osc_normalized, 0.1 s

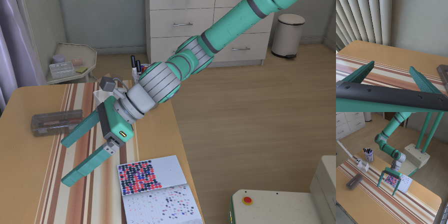R 625 340 141, 74 31 -59, 34 -94 -6, 128. Camera 370 855 648, 5 -82 -58, -100 -6 1

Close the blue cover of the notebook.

[-0.057, 0.008, -0.046, -0.034, 0.061, -0.018, -1.00]
